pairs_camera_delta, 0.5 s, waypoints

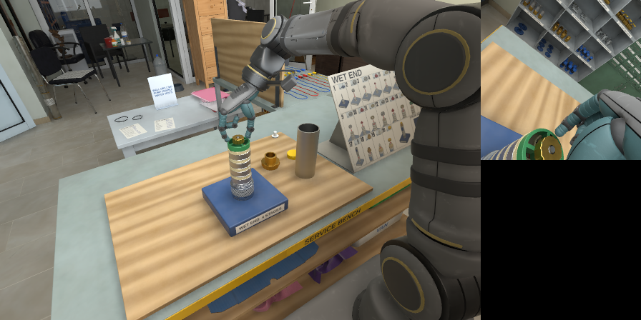R -7 -55 573, 8 83 56, -98 17 -11, 21, tips 13 16 104, 13 63 105, 6 37 62. Base. Camera 1273, -7 -83 -56

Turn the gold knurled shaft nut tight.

position x=+1 y=+1 z=+2 rotation rx=-3.5 ry=-37.2 rz=-24.0 grip=+1 thumb thumb_x=+0 thumb_y=+0 thumb_z=+0 index index_x=+0 index_y=+0 index_z=+0 middle middle_x=+0 middle_y=+0 middle_z=+0 | base forward=+0 left=+0 turn_left=+0.0
